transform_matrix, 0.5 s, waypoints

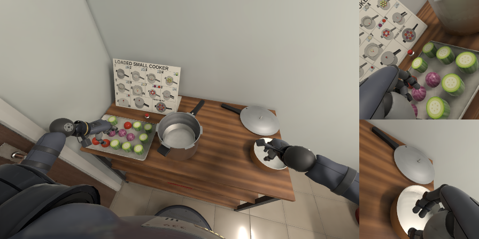R 473 -284 131, 0 0 -100, 97 -26 -1, 26, tips 15 27 125, 24 68 125, 7 67 126, -10 40 66, -21 39 59. L 380 452 100, 0 0 -100, -92 39 0, 38, tips 15 -11 124, 15 -83 125, 6 -43 75, -10 -40 66, -21 -39 59. Base. Camera 122 20 726, 58 16 -80, 26 -96 0
right matrix: 0.256 0.967 -0.004 0.473 0.967 -0.256 0.004 -0.284 0.003 -0.005 -1.000 0.131; gripper: 0.026; thumb: 0.015 0.027 0.125; index: 0.024 0.068 0.125; middle: 0.007 0.067 0.126; ring: -0.010 0.040 0.066; little: -0.021 0.039 0.059
left matrix: -0.388 -0.922 0.005 0.380 -0.922 0.388 0.001 0.452 -0.003 -0.004 -1.000 0.100; gripper: 0.038; thumb: 0.015 -0.011 0.124; index: 0.015 -0.083 0.125; middle: 0.006 -0.043 0.075; ring: -0.010 -0.040 0.066; little: -0.021 -0.039 0.059
base: 0.000 0.000 0.000

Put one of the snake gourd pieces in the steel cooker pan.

right matrix: 0.254 0.967 -0.003 0.473 0.967 -0.254 0.003 -0.284 0.002 -0.004 -1.000 0.131; index: 0.024 0.067 0.125; ring: -0.010 0.040 0.065
left matrix: -0.396 -0.918 -0.004 0.379 -0.918 0.396 -0.002 0.452 0.004 0.003 -1.000 0.039; thumb: 0.015 -0.011 0.125; middle: 0.006 -0.043 0.074; little: -0.022 -0.040 0.059
